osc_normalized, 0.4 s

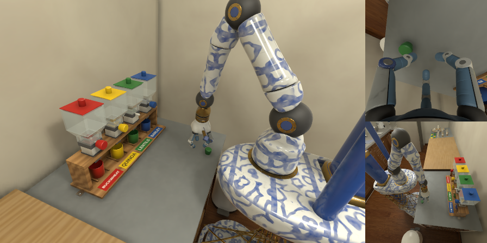R 353 -157 62, 3 -14 -99, 100 -1 3, 43, tips 0 -30 147, 26 15 146, -25 15 147. Base. Camera 209 567 609, 27 -82 -51, -93 -35 7

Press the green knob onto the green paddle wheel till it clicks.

[-0.269, -0.103, -0.024, 0.177, 0.043, 0.007, 0.35, 0.000, -0.007, 0.004, 0.007, 0.006, 0.000, 0.000, 0.000, 0.000, 0.000, 0.000, 0.000]
